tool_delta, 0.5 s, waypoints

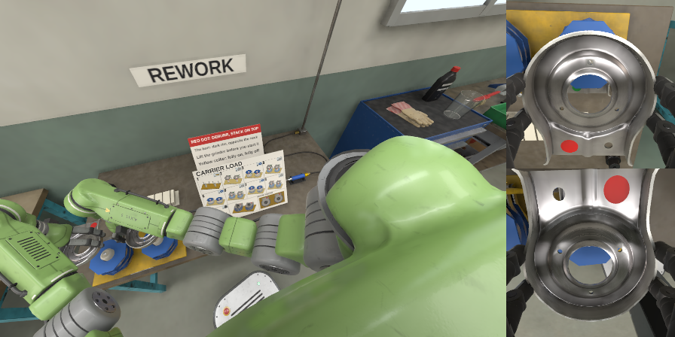R -402 644 205, 1 100 0, 95 -1 31, 109, tips 18 -63 147, 18 62 147, -18 63 147, -18 -63 147. L -584 624 145, -5 100 3, -95 -4 -31, 110, tips 19 62 147, 18 -64 147, -18 -63 147, -18 61 147. Base. Camera 862, 0 80 60, 100 0 0

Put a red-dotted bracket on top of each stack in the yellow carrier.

R500501566501500500485t500518502i502470501m502468501r502534501 L504495585504505500485t500481502i502530502m502529502r502468501 B500500500
